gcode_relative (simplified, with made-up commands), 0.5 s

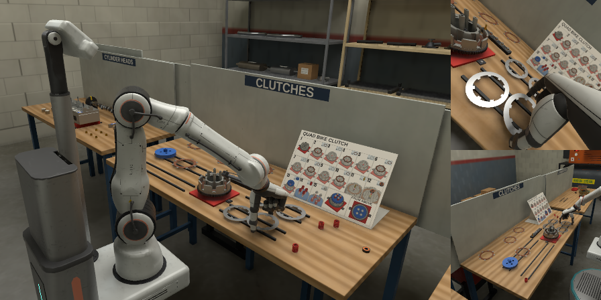R 505 -128 37, 0 1 -100, 97 24 0, 77, tips 21 0 177, 21 133 178, 9 62 92, -14 59 82, -31 59 74. Base. Camera -373 -885 755, 63 69 -36, 75 -67 2

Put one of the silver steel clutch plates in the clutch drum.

G91 G1 X9.6 Y109.3 Z64.5 A-0.3 B-0.1 C-6.1 S62.2
M100 (middle) 0.0 1.4 -1.0
